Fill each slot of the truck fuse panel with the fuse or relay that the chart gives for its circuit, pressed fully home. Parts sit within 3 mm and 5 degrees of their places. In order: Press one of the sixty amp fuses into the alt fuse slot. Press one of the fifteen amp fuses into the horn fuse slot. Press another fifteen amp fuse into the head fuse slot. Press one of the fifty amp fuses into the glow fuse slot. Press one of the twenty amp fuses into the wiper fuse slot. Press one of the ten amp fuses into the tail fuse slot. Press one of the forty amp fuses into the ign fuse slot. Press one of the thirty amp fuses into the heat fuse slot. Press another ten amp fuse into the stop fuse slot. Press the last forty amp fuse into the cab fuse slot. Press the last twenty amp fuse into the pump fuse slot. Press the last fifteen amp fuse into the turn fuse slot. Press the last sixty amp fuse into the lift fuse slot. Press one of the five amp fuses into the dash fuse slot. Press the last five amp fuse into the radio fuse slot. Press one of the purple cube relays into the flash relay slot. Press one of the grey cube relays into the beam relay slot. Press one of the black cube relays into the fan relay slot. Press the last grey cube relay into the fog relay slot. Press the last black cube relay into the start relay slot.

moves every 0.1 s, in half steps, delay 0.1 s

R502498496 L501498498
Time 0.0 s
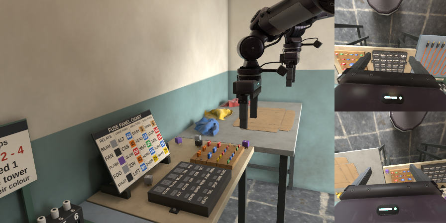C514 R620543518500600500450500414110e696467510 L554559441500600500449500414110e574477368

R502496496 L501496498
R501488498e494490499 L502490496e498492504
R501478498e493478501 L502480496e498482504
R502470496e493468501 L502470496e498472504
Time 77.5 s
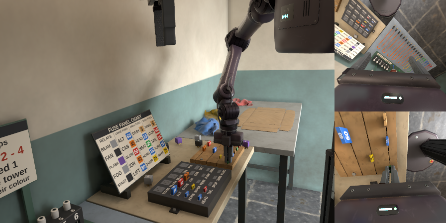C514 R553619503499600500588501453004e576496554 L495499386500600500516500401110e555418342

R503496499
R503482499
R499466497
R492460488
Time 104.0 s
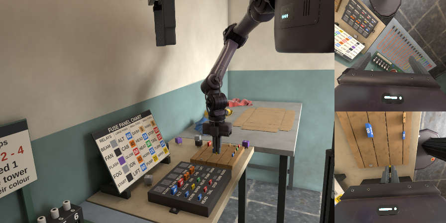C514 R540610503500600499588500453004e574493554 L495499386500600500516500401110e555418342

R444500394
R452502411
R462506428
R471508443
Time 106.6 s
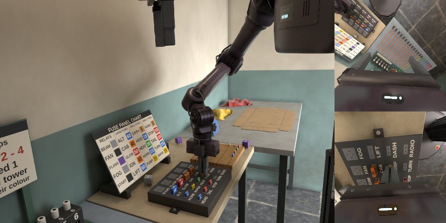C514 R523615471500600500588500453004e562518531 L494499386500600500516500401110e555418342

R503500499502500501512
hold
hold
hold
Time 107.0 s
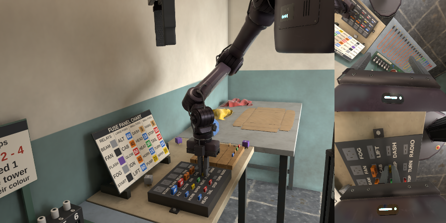C514 R523615471500600500588500453015e562518531 L495499386500600500516500401110e555418342

R500496500500500500506
R500486500
R504476502
R513474510
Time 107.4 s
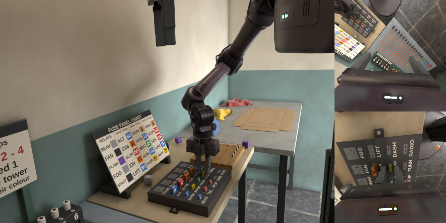C514 R523614471500600500588500453022e562518531 L495499386500600500516500401110e555418342

R524478524
R543484550
R561490573
R575496588
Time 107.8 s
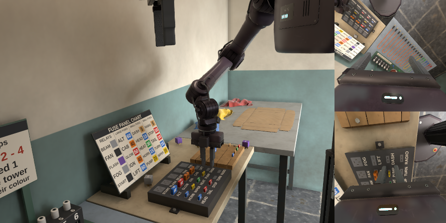C514 R530609479500600500588500453022e566513538 L495499386500600500516500401110e555418342

R583498594
R582502596
R579506592
R571512582
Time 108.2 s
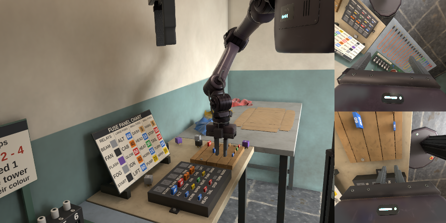C514 R547610501500600500588500453022e575495553 L495499386500600500516500401110e555418342

R561516569
R552516556
R540516544
R526512529
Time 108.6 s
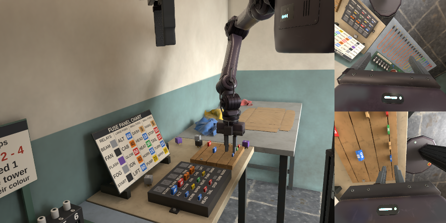C514 R559613515500600500588500453022e577483558 L495499386500600500516500401110e555418342

R519508517
hold
R504500502
hold
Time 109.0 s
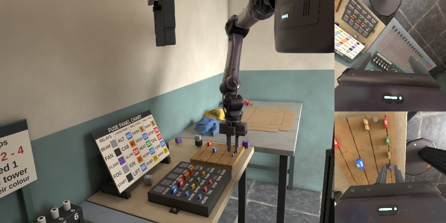C514 R562615519500600500588500453022e578481559 L495499386500600500516500401110e555418342

hold
R503510499
R503520497
R502520496
R501514498500500500478
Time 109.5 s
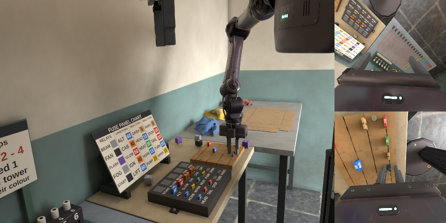C514 R562618519500600500588500453022e578484558 L495499386500600500516500401110e555418342

R501508498
hold
hold
hold
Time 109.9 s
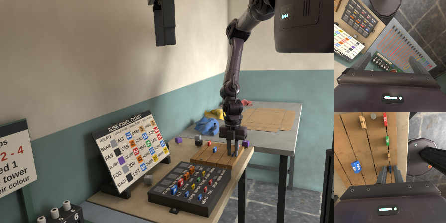C514 R562620519500600500588500453012e579486558 L495499386500600500516500401110e555418342

hold
R503494499
R503480499
R502464496
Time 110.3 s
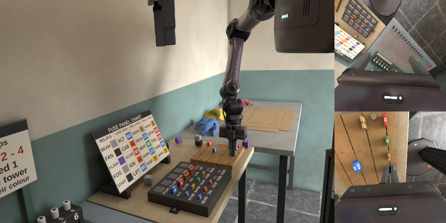C514 R562619519500600500588500453004e579485558 L495499386500600500516500401110e555418342

R496460485
R487464470
R471474443
R455482419
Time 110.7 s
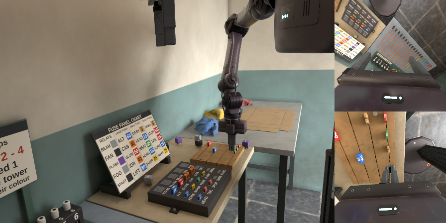C514 R559611514500600500588500453004e577480559 L495499386500600500516500401110e555418342

R445490401
R441496393
R441500393e474600445
R442500395
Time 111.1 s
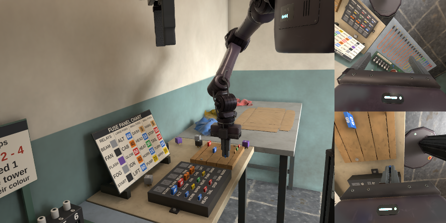C514 R547609492500600500588500453004e576496553 L495499386500600500516500401110e555418342

R448500405
R458502418
R466504434
R474506449
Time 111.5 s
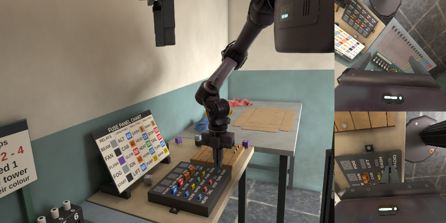C514 R536610472500600500588500453004e569514539 L495499386500600500516500401110e555418342

R484508467
R492508479
R497506492
R501504498
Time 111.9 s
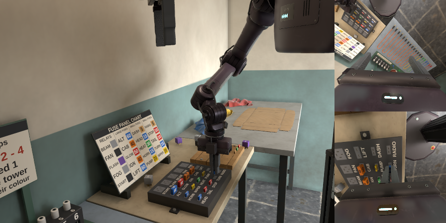C514 R533612466500600500588500453004e566520532 L495499386500600500516500401110e555418342

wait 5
R502500501
hold
hold
hold
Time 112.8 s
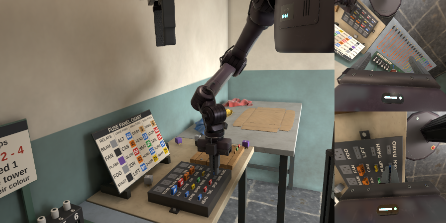C514 R532612466500600500588500453004e566520531 L495499386500600500516500401110e555418342

R504504502
R504510502
R504516500
R503520499
R505520502
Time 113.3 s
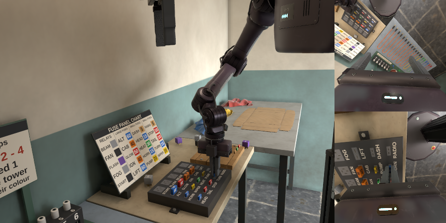C514 R533614466500600500588500453004e566520531 L495499386500600500516500401110e555418342

R509520504
R507516503
R504516502
R504508502
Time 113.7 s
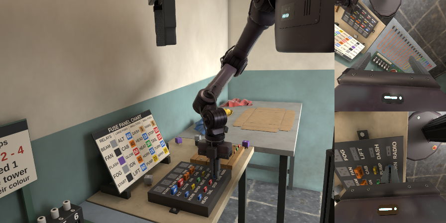C514 R533616466499600500588501453004e566520531 L495499385500600500516500401110e555418342

R504500502
R504498502
hold
hold
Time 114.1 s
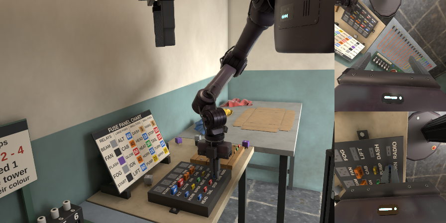C514 R533616466500600500588500453004e566520531 L494500386500600500516500401110e555418342

R504498502502500501512
hold
R502498501500500500500
hold
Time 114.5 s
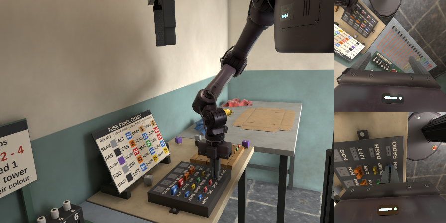C514 R533616466500600500588500453004e566520531 L495499386500600500516500401110e555418342

hold
R503498499
R503496499500500500506
R501488498
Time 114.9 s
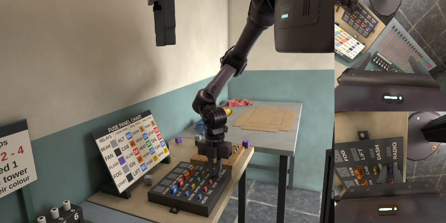C514 R533616466500600500588500452016e567520531 L495499386500600500516500401110e555418342

R502478501500500500504
R503474512
R509478530
R514484557
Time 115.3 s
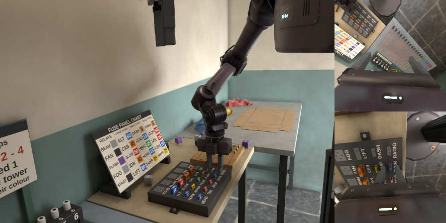C514 R533612467500600500588500452026e567519533 L495499386500600500516500401110e555418342

R518490582
R521494601
R521498610
R522500613
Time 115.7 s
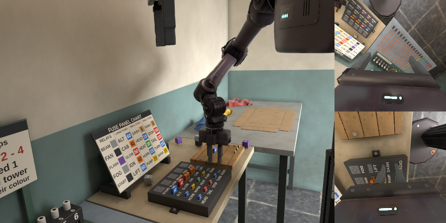C514 R536609484500600500588500453026e571508545 L495499386500600500516500401110e555418342

R522498613
R523500611
R523504606
R519506594
